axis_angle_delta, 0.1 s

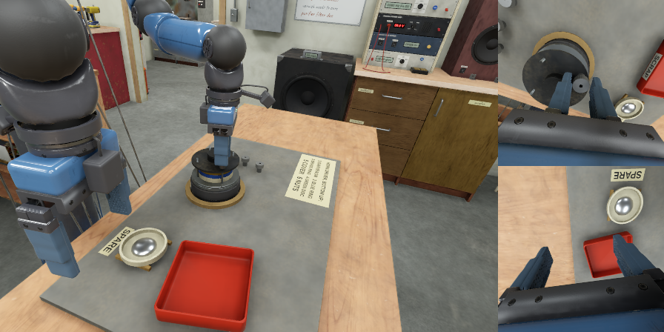R 438 -465 1029, 0 0 -100, 0 100 0, 94. L 520 -163 989, 0 0 -100, 12 -99 0, 30. Base. Camera 655 -673 1287, -12 84 -52, 98 18 7

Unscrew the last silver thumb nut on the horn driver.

left position: 0.0 0.0 0.0; rotation: 0.00 0.00 -1.00 28.0
base: 0.0 0.0 0.0
